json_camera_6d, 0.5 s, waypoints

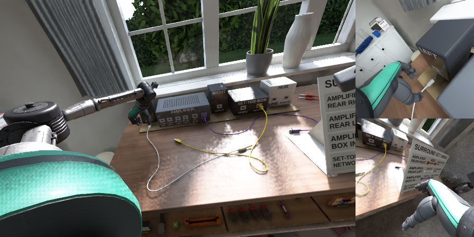R 376 68 268, 16 82 56, 70 -49 52, 96, tips 15 -12 123, 21 106 124, 4 106 125, -13 107 122, -28 104 102. L -179 22 734, 20 75 63, 94 5 -35, 47, tips 15 -16 124, 24 -78 126, 6 -78 125, -10 -41 66, -21 -39 59. Base. Head 46 25. Camera 464, -16 -82 -55
{"right": {"position": [0.376, 0.068, 0.268], "rotation": [-0.695, -0.306, 0.651, 0.701, -0.492, 0.517], "gripper": 0.096, "thumb": [0.015, -0.012, 0.123], "index": [0.021, 0.106, 0.124], "middle": [0.004, 0.106, 0.125], "ring": [-0.013, 0.107, 0.122], "little": [-0.028, 0.104, 0.102]}, "left": {"position": [-0.179, 0.022, 0.734], "rotation": [0.291, -0.661, 0.692, 0.936, 0.047, -0.349], "gripper": 0.047, "thumb": [0.015, -0.016, 0.124], "index": [0.024, -0.078, 0.126], "middle": [0.006, -0.078, 0.125], "ring": [-0.010, -0.041, 0.066], "little": [-0.021, -0.039, 0.059]}, "base": [0.000, 0.000, 0.000], "head": [0.802, 0.432]}

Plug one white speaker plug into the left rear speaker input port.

{"right": {"position": [0.376, 0.068, 0.268], "rotation": [-0.695, -0.306, 0.651, 0.701, -0.492, 0.516], "gripper": 0.096, "thumb": [0.015, -0.012, 0.123], "index": [0.021, 0.106, 0.124], "middle": [0.004, 0.106, 0.125], "ring": [-0.013, 0.107, 0.122], "little": [-0.028, 0.104, 0.102]}, "left": {"position": [-0.179, 0.022, 0.734], "rotation": [0.291, -0.661, 0.691, 0.936, 0.047, -0.349], "gripper": 0.031, "thumb": [0.015, -0.024, 0.124], "index": [0.024, -0.070, 0.125], "middle": [0.006, -0.070, 0.125], "ring": [-0.010, -0.040, 0.066], "little": [-0.021, -0.039, 0.059]}, "base": [0.000, 0.000, 0.000], "head": [0.802, 0.432]}
